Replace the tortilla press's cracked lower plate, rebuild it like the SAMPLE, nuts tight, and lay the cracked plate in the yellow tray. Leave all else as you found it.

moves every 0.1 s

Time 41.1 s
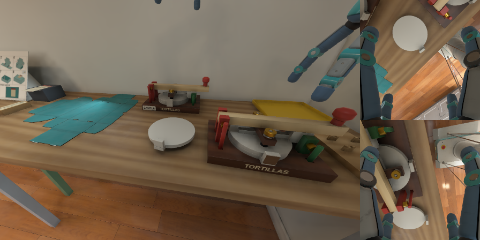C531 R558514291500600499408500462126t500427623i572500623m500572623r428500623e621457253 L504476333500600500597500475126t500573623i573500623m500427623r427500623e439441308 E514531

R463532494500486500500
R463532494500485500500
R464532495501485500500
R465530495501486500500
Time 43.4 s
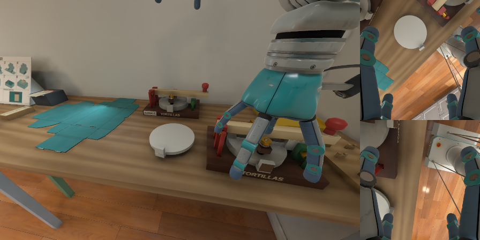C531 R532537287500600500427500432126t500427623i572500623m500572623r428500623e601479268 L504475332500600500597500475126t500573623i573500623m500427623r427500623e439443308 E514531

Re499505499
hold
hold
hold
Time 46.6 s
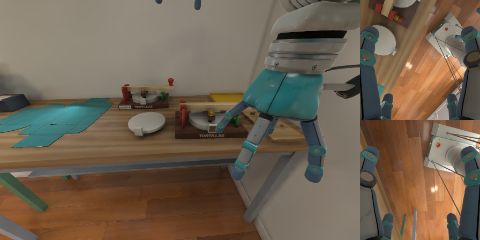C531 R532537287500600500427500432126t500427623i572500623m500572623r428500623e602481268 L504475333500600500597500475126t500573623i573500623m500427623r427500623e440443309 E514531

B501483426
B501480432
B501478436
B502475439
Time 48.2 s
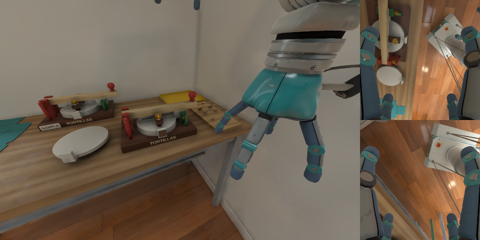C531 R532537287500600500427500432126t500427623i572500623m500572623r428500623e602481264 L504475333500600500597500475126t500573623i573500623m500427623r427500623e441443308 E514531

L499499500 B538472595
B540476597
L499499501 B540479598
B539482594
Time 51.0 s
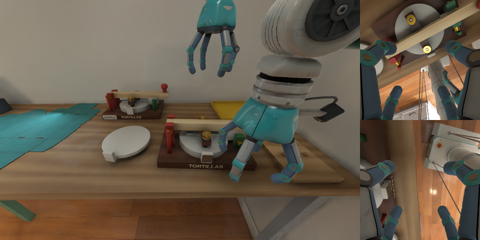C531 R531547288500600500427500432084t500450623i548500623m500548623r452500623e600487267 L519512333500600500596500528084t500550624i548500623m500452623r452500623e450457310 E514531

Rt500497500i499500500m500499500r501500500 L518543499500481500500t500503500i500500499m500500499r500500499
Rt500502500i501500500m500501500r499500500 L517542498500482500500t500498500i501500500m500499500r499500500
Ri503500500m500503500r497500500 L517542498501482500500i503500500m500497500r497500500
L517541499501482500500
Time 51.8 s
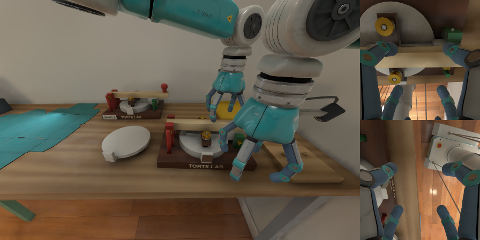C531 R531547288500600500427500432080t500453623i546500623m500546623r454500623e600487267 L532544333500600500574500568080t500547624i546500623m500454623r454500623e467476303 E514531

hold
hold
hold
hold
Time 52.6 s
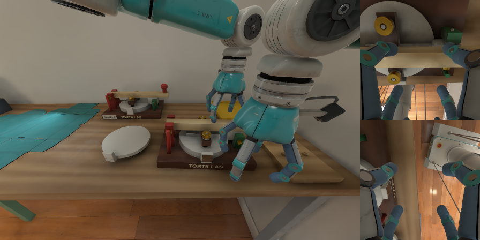C531 R531547288500600500427500432080t500453623i546500623m500546623r454500623e600487267 L532543332500600500573500568080t500547624i546500623m500454623r454500623e467476303 E514531

hold
L499501500i499500500m500501500r501500500
L497509501500499500500t500496499i495500500m500505500r505500500
L496517502
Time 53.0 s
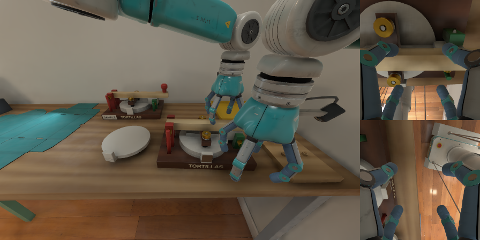C531 R531547288500600500427500432080t500453623i546500623m500546623r454500623e600487267 L531546333500600500573500568076t500545623i544500623m500456623r456500623e467478303 E514531

L497520502t500495500i495500500m500505500r505500500
L499518501t500495500i495500500m500505500r505500500
L500509500t500495500i495500500m500505500r505500500
Lt500495500i495500500m500505500r505500500
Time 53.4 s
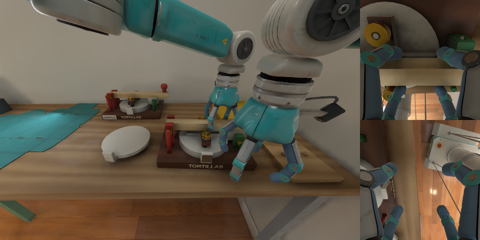C531 R531547288500600500427500432080t500453623i546500623m500546623r454500623e600487267 L531553334500600500573500568065t500539623i539500623m500461623r461500623e468482302 E514531

L499499499t500495500i495500500m500505500r505500500
Lt500495500i495500500m500505500r505500500
Lt500495500i495500500m500505500r505500500
Lt500495500i495500500m500505500r505500500
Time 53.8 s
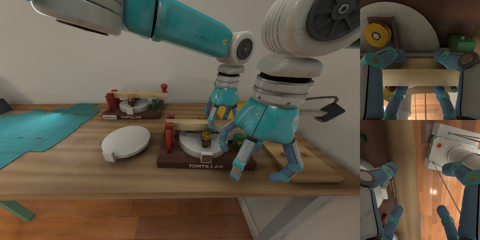C531 R531547288500600500427500432080t500453623i546500623m500546623r454500623e600487267 L531553334500600500573500568055t500534623i534500623m500466623r466500623e468482302 E514531

Lt500495500i495500500m500505500r505500500
Lt500495500i495500500m500505500r505500500
Lt500495500i495500500m500505500r505500500
Lt500495500i495500500m500505500r505500500
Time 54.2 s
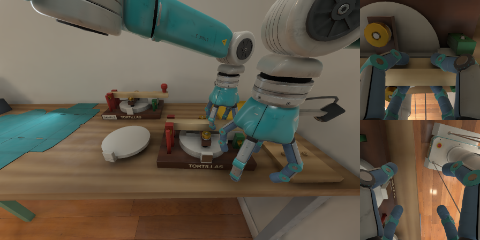C531 R531547288500600500427500432080t500453623i546500623m500546623r454500623e600487267 L531553334500600500573500568043t500528623i528500623m500472623r472500623e468482302 E514531

Lt500498500i495500500m500502500r502500500
Lt500497499i495500498m500505498r505500498
Lt500490496i486500494m500515494r515500494
Lt500484493i478500489m500523489r523500489
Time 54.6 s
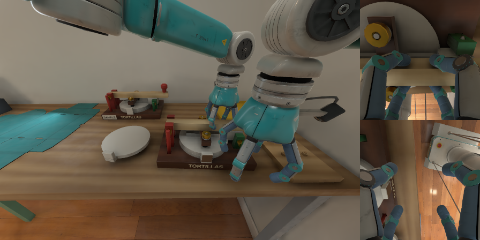C531 R531547288500600500427500432080t500453623i546500623m500546623r454500623e600487267 L530553334500600500573500569040t500526623i526500623m500473623r473500623e468482302 E514531

Lt500483493i477500489m500524489r524500489
L500497499
L499492499500500496500
L498486499500500492500t500485493
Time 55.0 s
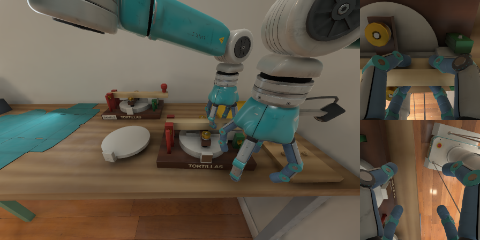C531 R531547288500600500427500432080t500453623i546500623m500546623r454500623e600487267 L530552334502600500573498569037t500525622i525500622m500475622r475500622e466482303 E514531

L495480499499500487500
L494476499499500484500
L492474499499500483500
L491474498499500483500
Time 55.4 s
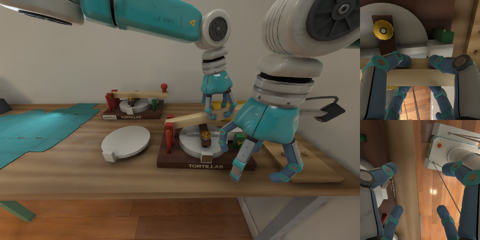C531 R531547288500600500427500432080t500453623i546500623m500546623r454500623e600487267 L528542334528596499570480569037t500525622i525500622m500475622r475500622e448478310 E514531

L489475499499500483500
L488476499499500483500
L486478499499500483500
L485478499499500483500
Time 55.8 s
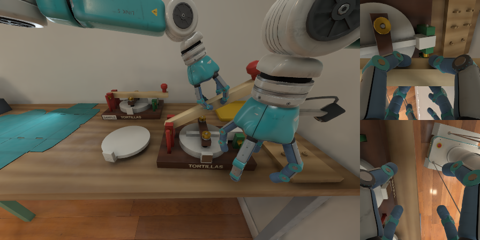C531 R531547288500600500427500432080t500453623i546500623m500546623r454500623e600487267 L523532334552586498563463569037t500525622i525500622m500475622r475500622e429479313 E514531

L483479499499500483500
L483480499499500482500
L482482499499500483500
L480483500500500483500
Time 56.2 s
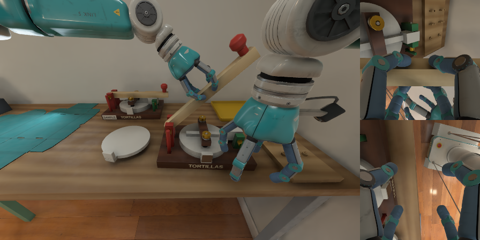C531 R531547288500600500427500432080t500453623i546500623m500546623r454500623e600487267 L516524334573569498551449569037t500525622i525500622m500475622r475500622e412483310 E514531

L480484500499500483500
R499498501 L479486500499500483500
R496497509 L478488500499500483500
R493495518 L477489499499499483500
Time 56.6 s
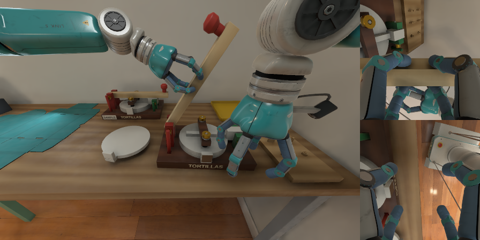C531 R530546291500600500427500432080t500453623i546500623m500546623r454500623e599486268 L507518334588547497536438570037t500525622i525500622m500475622r475500622e397492303 E514531

R491492528 L477490500500499483500
R488491536 L477492500500500483500
R487492541 L477493500499500483500
R487494543 L478495500499500484500
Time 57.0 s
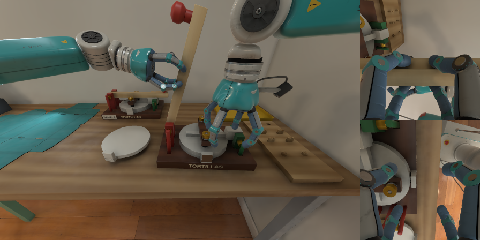C531 R526544305500600499427500432080t500453623i546500623m500546623r454500623e590484273 L498515335597526497520432570037t500525622i525500622m500475622r475500622e388505293 E514531

R487497544 L483497499500500488500
R487500543 L488497499500500491500
R488504541501500500500 L494497499
R490507537
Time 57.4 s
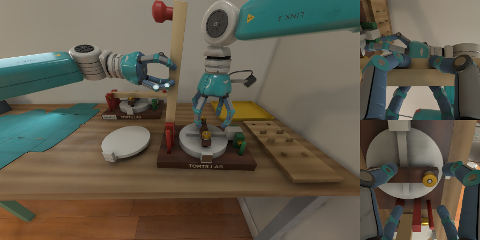C531 R520544325500600499427499431080t500453623i546500623m500546623r454500623e574483277 L492514335599512497510430570037t500525622i525500622m500475622r475500622e387513286 E514531

R493506528
R496504519
R498502510
hold
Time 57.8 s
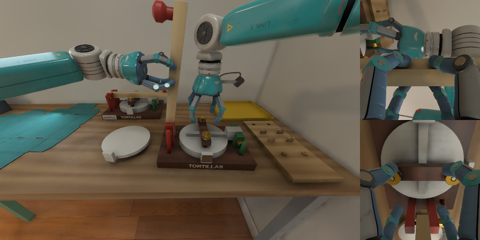C531 R518547334500600500427500432080t500453623i546500623m500546623r454500623e562483277 L493514335599512497511430570037t500525622i525500622m500475622r475500622e387513286 E514531

hold
hold
hold
R502508498t500504500i496500500m500496500r504500500 Lt500482491i474500487m500526487r526500487
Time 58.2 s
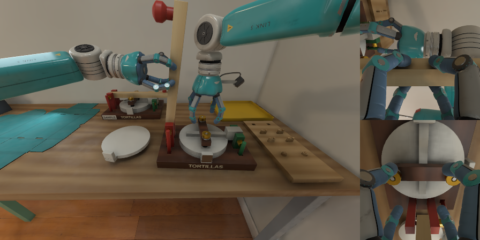C531 R518547334500600500427500432080t500453623i546500623m500546623r454500623e562483277 L493514335599512497511430570037t500525622i525500622m500475622r475500622e387513287 E514531

R504517497t500505500i495500500m500495500r505500500 Lt500476487i466500480m500534480r534500480
R503520497t500505500i495500500m500495500r505500500 Lt500475486i465500479m500535479r535500479
R501519498t500505500i495500500m500495500r505500500 Li465500478m500535478r535500478
R500518498t500505500i495500500m500495500r505500500
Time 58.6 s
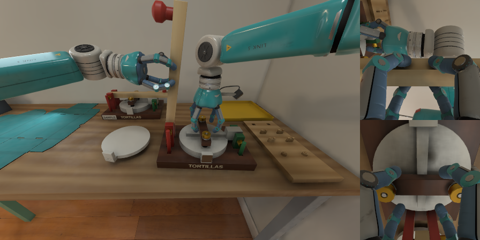C531 R519557333500600500427500432068t500459623i541500623m500541623r459500623e562488276 L493514335599512497511430570036t500524622i525500622m500475622r475500622e387513287 E514531

R500515499t500505500i495500500m500495500r505500500
R500509499t500505500i495500500m500495500r505500500
Rt500505500i495500500m500495500r505500500
Rt500506500i495500500m500495500r505500500
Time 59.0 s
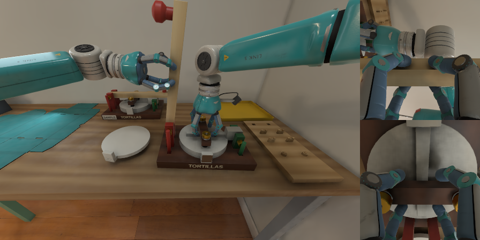C531 R519561333500600500427500432056t500465623i535500623m500535623r465500623e560490276 L493514335599512497511430570036t500524622i525500622m500475622r475500622e387513287 E514531

Rt500506500i495500500m500495500r505500500
Rt500506500i495500500m500495500r505500500
Rt500506500i495500500m500495500r505500500
Rt500506500i495500500m500495500r505500500
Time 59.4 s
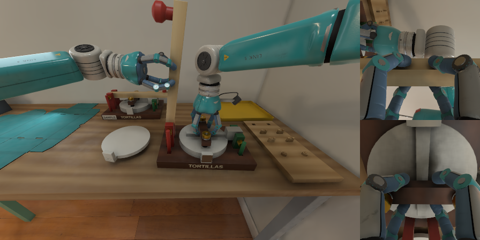C531 R519560333500600500427500432045t500472623i530500623m500530623r470500623e560490276 L493514335599512497511430570036t500524622i525500622m500475622r475500622e387513287 E514531

Rt500506500i495500500m500495500r505500500
Rt500500499i495500500m500499500r501500500
Rt500500499i495500500
Rt500508497i493500497m500491497r509500497
Rt500519493i479500490m500476490r524500490
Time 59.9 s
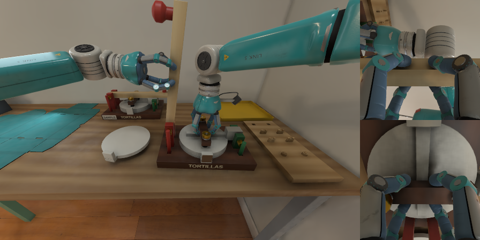C531 R519560333500600500427500432041t500474623i526500623m500529623r472500623e560490276 L493514335599512497511430570036t500524622i525500622m500475622r475500622e387513287 E514531

Rt500528486i467500480m500464479r536500479
R500497499t500528484i465500477m500462476r538500476
R501494498500500504500
R502489499501500508500
R504485499501500512500
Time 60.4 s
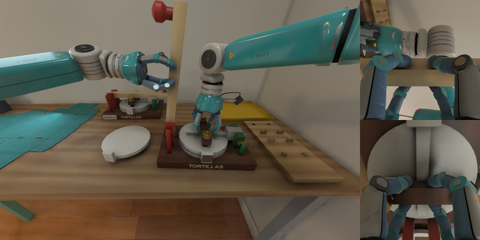C531 R520559333494600500427496432036t500477623i524500622m500526623r474500623e565490276 L493514335599512497511430570036t500524622i525500622m500475622r475500622e387513286 E514531

R506482498500500515500
R507479499500500517500
R508479499501500517500
R509482498501500517500
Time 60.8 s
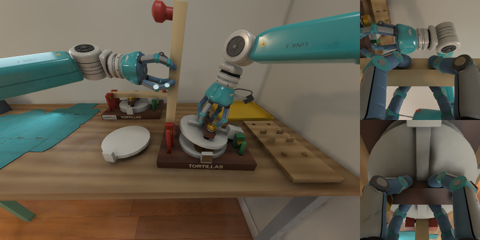C531 R522552333470595501430479432036t500477623i524500622m500526623r474500623e579492274 L493514335599512497511430570036t500524622i525500622m500475622r475500622e387513286 E514531

R510483498501500517500
R511483498501500517500
R512484498500500517500
R513485498500500516500
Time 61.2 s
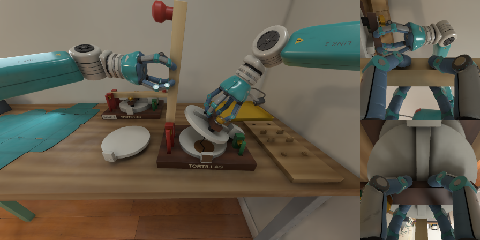C531 R526546333449586502437464431036t500477623i524500622m500526623r474500623e590496269 L493514335599512497511430570036t500524622i525500622m500475622r475500622e387513286 E514531

R513485498501500516500
R514487498501500517500
R515488498501500517500 L501498498
R516489498501500517500 L505498498500500504500
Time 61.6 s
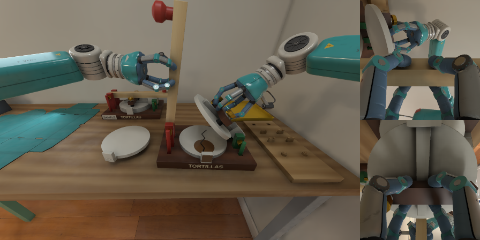C531 R532541333426568503450448431036t500477623i524500622m500526623r474500623e597502263 L493514335599512497511430570036t500524622i525500622m500475622r475500622e387513286 E514531

R516490498500500517500 L511499498500500508500
R516491498500500517500 L516500498501500512500
R516492498501500517500 L520501497501500515500
R516493498501500516500 L522502497500500516500
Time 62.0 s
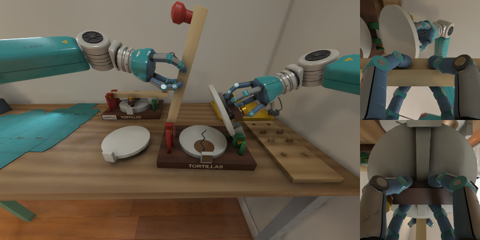C531 R539537333411546504465437431036t500477623i524500622m500526623r474500623e599507259 L500516334596529497523432570036t500524622i525500622m500475622r475500622e389503294 E514531

R514494498501500515500 L522504498500500516500
R511495498501500512500 L521505498501500517500
R508496498500500508500 L521506497501500517500
R504496498500500504500 L520507497500500516500
